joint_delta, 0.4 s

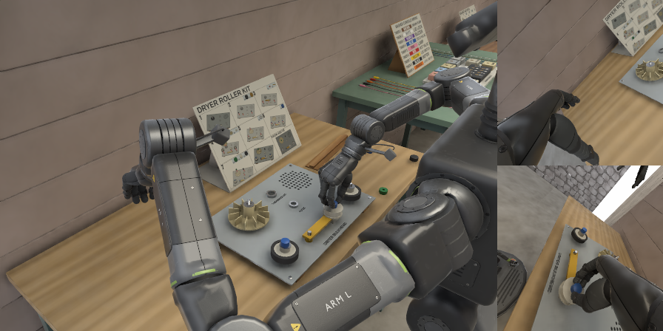R joints 83 60 -103 126 81 -39 -9, 333 -124 85, 2 2 -100, 28 96 2, 14, tips 15 32 125, 24 60 125, 6 61 125, -10 43 56, -22 42 51. L joints 59 73 -28 108 81 -86 14, 438 379 305, 0 0 -100, -97 25 0, 96, tips 15 12 123, 21 -106 124, 4 -106 125, -13 -107 122, -28 -104 102. Torso joints 358. Base. Camera -80 734 774, 55 -65 -52, -76 -65 -1

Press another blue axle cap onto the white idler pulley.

R498497488494493511499486t502524491i497487495m500489495r500500500l500500500 L499500500500500501500500 B500500500
